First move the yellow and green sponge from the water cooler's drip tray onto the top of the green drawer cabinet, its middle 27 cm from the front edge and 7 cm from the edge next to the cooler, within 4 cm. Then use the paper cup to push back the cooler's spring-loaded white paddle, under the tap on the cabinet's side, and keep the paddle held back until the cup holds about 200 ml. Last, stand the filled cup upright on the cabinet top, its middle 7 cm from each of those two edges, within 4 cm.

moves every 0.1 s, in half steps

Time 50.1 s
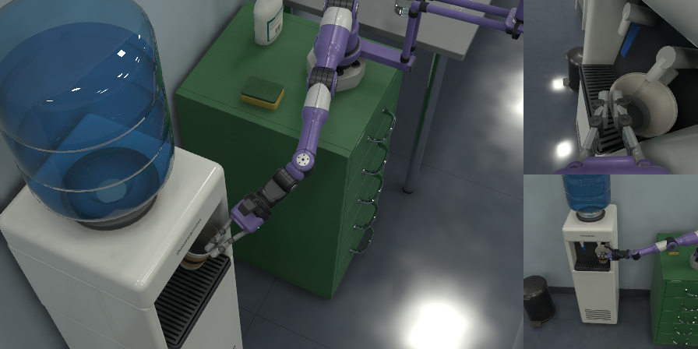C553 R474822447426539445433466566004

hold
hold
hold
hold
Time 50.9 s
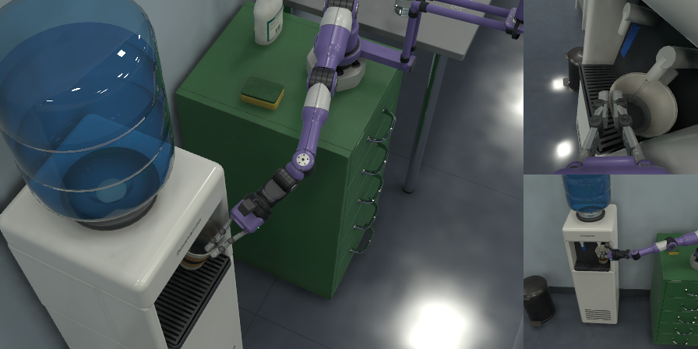C553 R474822447426539445433466566004

hold
hold
hold
hold
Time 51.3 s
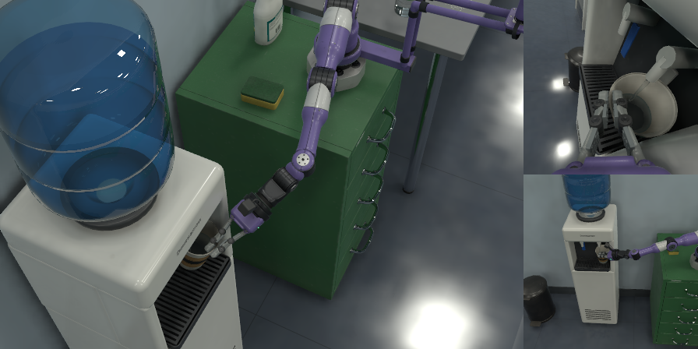C553 R474822447426539445433466566004

hold
hold
R502498498
R519498489500496502500
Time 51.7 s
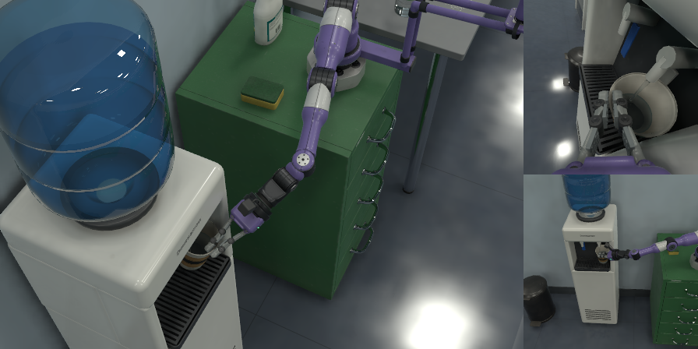C553 R474822447426539445433467566004

R538500482500492502500
R551500476500488500500
R558498473500488500500
R562498472500488500500
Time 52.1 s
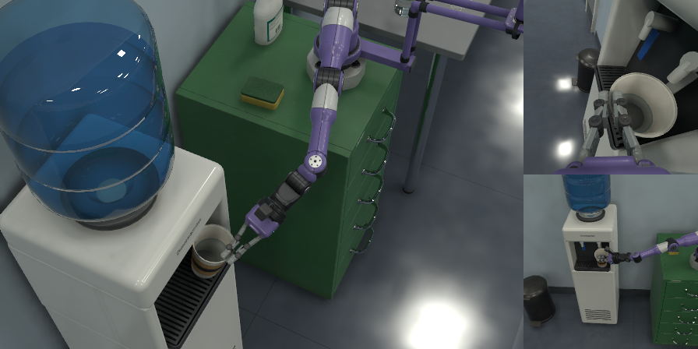C553 R484822442431539439428467561004

R561498474500486502500
R549488478503482504500
R538478484505476503500
R527476502506476499500
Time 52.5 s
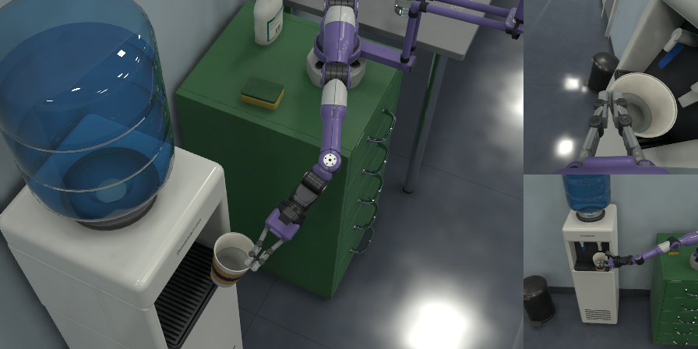C553 R495820437439539431421464550005

R520478523505476495500
R519476531503478495500
R522476539503478493500
R532480560502478486500
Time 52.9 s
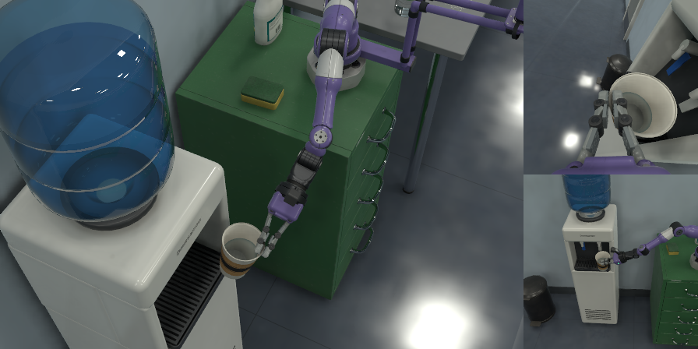C553 R500815443454543422412467534005

R539482583501478480500
R543484593500482476500
R545486592500486472500
R545490592501486467500
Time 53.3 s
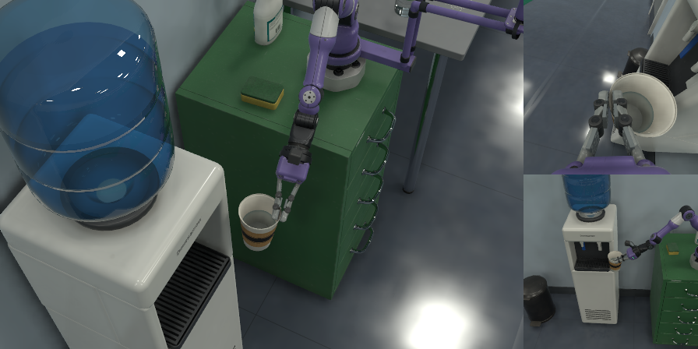C553 R509811460471548417404482523005

R545490592505482467500
R542488591506470477500
R540484589507460491500
R539478581502454502500
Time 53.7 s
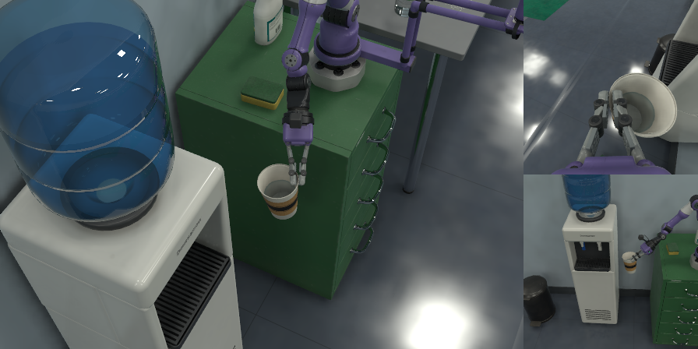C553 R519809481497554416400501505004

R536472573495452509500
R529470568492452511500
R527472569489452510500
R527476581491450505500
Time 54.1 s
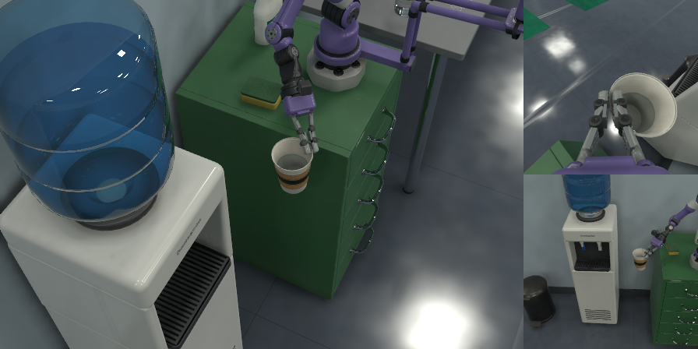C553 R527802499526551418406494467004

R528482591494450501500
R531488594498450498500
R537492591500450500500
R537498583503448504500
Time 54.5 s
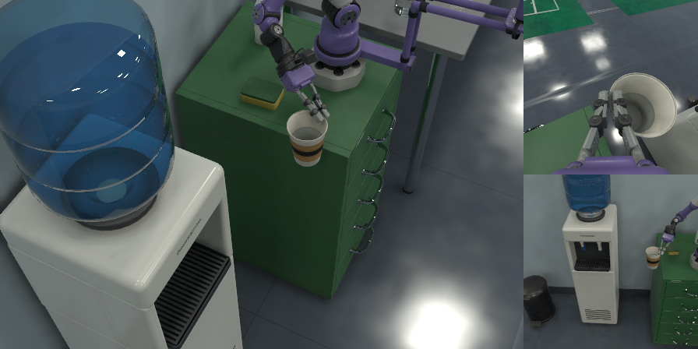C553 R534798520553549431424492436004

R536506577505448503500
R534510574506450501500
R527512569506450501500
R520514564506452499500
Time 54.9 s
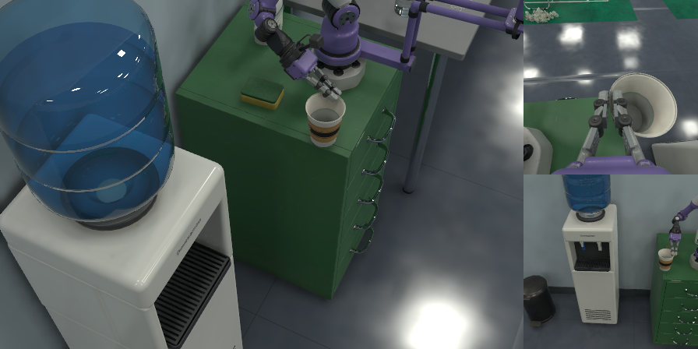C553 R541800536574552457452494412004

R513512559504458497500
R505508544498466498500
R501508530492474499500
R501512520492484501500
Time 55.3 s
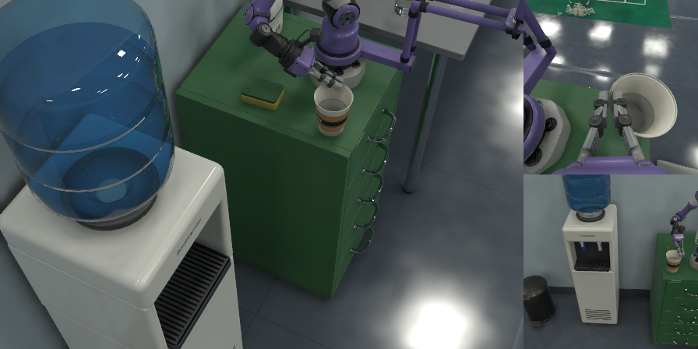C553 R544802545583550476476493403004

R502516514
R504518514
R504516514
R503508508502500500500
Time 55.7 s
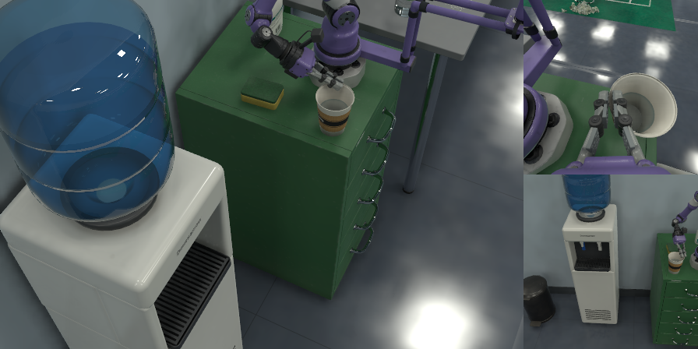C553 R544806548583550477478492403004

hold
R500502500
hold
R500502500500500500516
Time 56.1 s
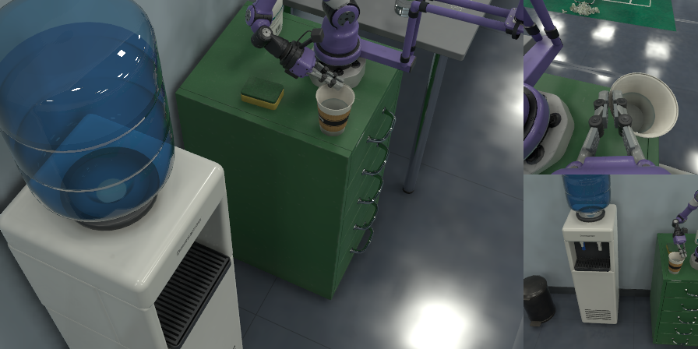C553 R545806549583550477478492403004

hold
hold
hold
hold
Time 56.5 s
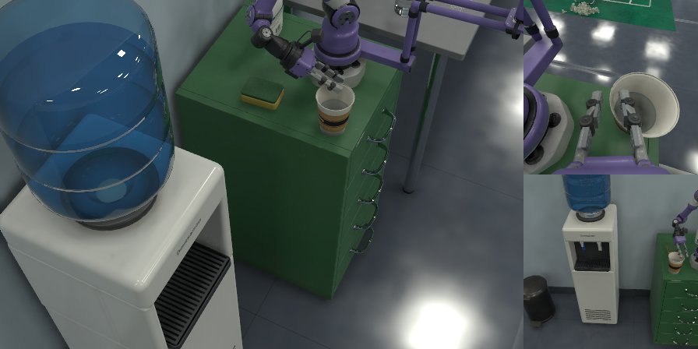C553 R545806549583550477478492403022

hold
R500496500
R498482500
R494466501
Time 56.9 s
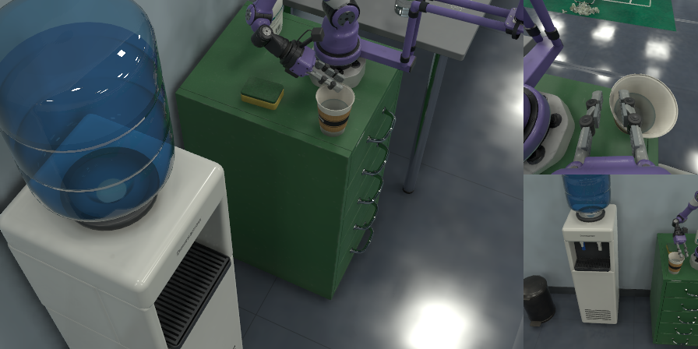C553 R544805549583550477478492403022

R490462504503502508500
R485464504507504517500
R481466505506504523500
R481470505504504528500
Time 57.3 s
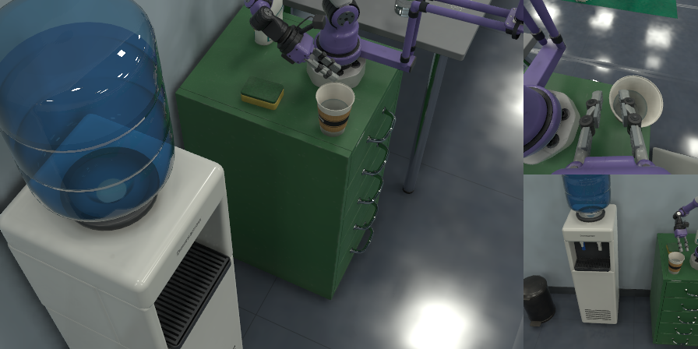C553 R541796550576561477477493403022

R482474503504506528500
R486478502502506526500
R490482502501504522500
R492486501501504518500
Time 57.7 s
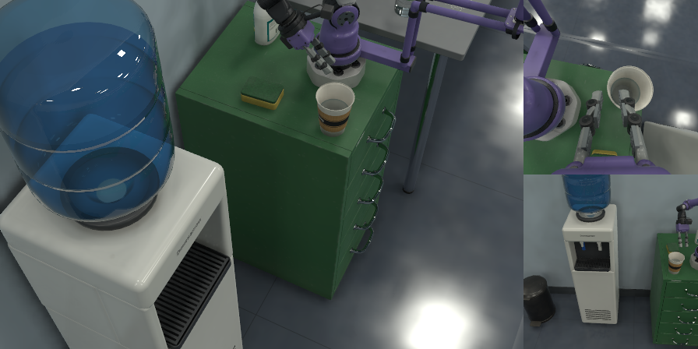C553 R538792550563574476475490404022

R494492501500502512500
R494494501499502506500
hold
R500500500500500502500
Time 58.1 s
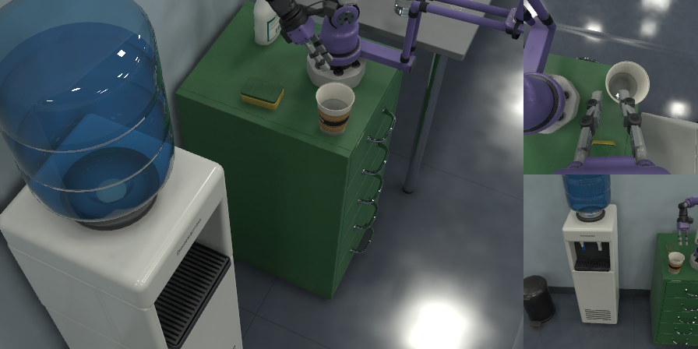C553 R537790550556579475474488404022

hold
hold
hold
hold
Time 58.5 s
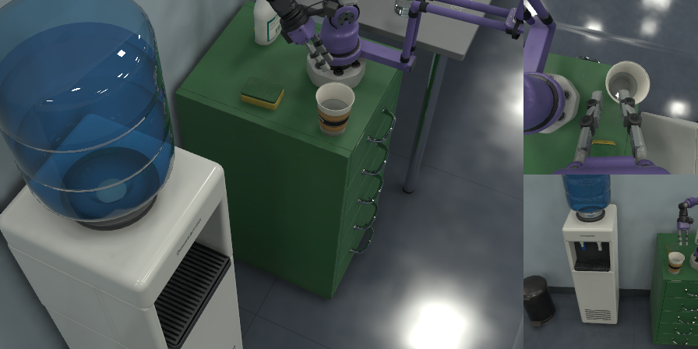C553 R537790550556579475474488404022

hold
hold
hold
hold
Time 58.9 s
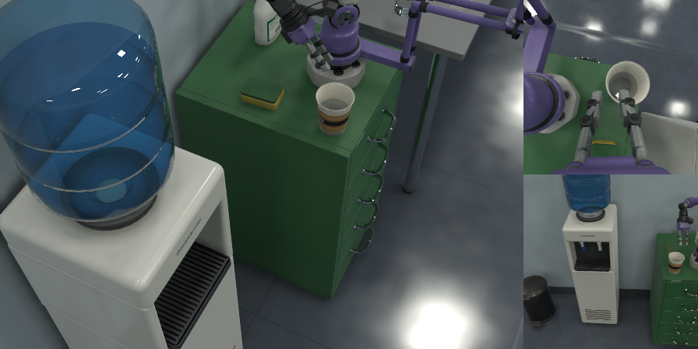C553 R537790550556579475474488404022

hold
hold
hold
hold
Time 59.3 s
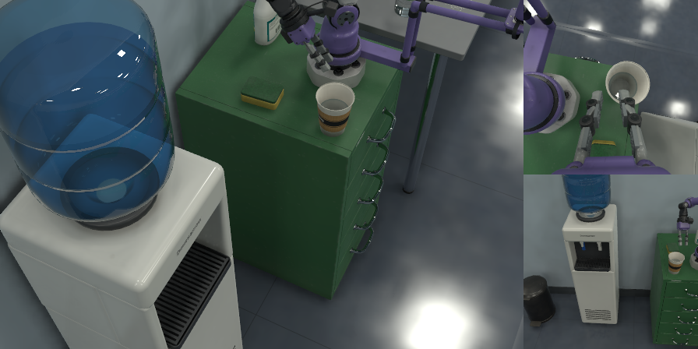C553 R537790550556579475474488404022

hold
hold
hold
hold
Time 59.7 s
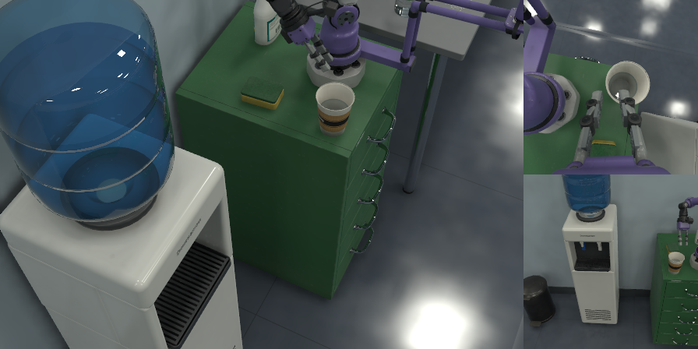C553 R537790550556579475474488404022

done
